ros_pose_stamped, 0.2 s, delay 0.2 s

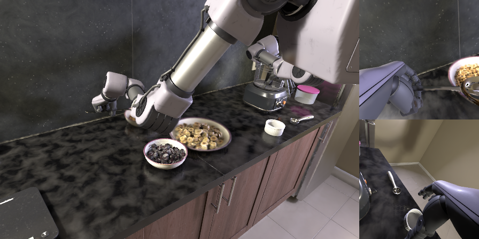R 557 -268 199, 9 1 -100, -63 -78 -6, 96, tips 15 -12 123, 26 105 124, 5 106 125, -16 106 122, -40 102 103. L 536 516 98, 15 -13 -98, -78 -62 -4, 0, tips 14 -42 107, 21 -48 109, 5 -45 64, -12 -43 56, -28 -40 52. Base. Camera -398 456 593, 85 -22 -48, -21 -97 8
right_pose: {position: {x: 0.5567, y: -0.2677, z: 0.1991}, orientation: {x: -0.942, y: 0.333, z: -0.041, w: 0.020}}
right_gripper: {position: 0.0960}
right_thumb: {thumb_x: 0.0150, thumb_y: -0.0121, thumb_z: 0.1231}
right_index: {index_x: 0.0259, index_y: 0.1054, index_z: 0.1244}
right_middle: {middle_x: 0.0050, middle_y: 0.1063, middle_z: 0.1253}
right_ring: {ring_x: -0.0161, ring_y: 0.1062, ring_z: 0.1217}
right_little: {little_x: -0.0397, little_y: 0.1020, little_z: 0.1032}
left_pose: {position: {x: 0.5361, y: 0.5157, z: 0.0982}, orientation: {x: 0.896, y: -0.434, z: 0.096, w: 0.024}}
left_gripper: {position: 0.0000}
left_thumb: {thumb_x: 0.0138, thumb_y: -0.0416, thumb_z: 0.1072}
left_index: {index_x: 0.0209, index_y: -0.0479, index_z: 0.1086}
left_middle: {middle_x: 0.0050, middle_y: -0.0448, middle_z: 0.0637}
left_ring: {ring_x: -0.0118, ring_y: -0.0430, ring_z: 0.0565}
left_little: {little_x: -0.0278, little_y: -0.0403, little_z: 0.0520}
base: {forward: 0.0000, left: 0.0000, turn_left: 0.000}

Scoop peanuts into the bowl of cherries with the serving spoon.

right_pose: {position: {x: 0.5566, y: -0.2677, z: 0.1991}, orientation: {x: -0.942, y: 0.333, z: -0.042, w: 0.019}}
right_thumb: {thumb_x: 0.0150, thumb_y: -0.0120, thumb_z: 0.1231}
left_pose: {position: {x: 0.4593, y: 0.5025, z: 0.0881}, orientation: {x: 0.874, y: -0.463, z: 0.126, w: 0.071}}
left_thumb: {thumb_x: 0.0179, thumb_y: -0.0536, thumb_z: 0.1002}
left_index: {index_x: 0.0199, index_y: -0.0369, index_z: 0.1006}
left_middle: {middle_x: 0.0050, middle_y: -0.0447, middle_z: 0.0637}
left_ring: {ring_x: -0.0118, ring_y: -0.0430, ring_z: 0.0567}
base: {forward: 0.0001, left: 0.0001, turn_left: 0.000}
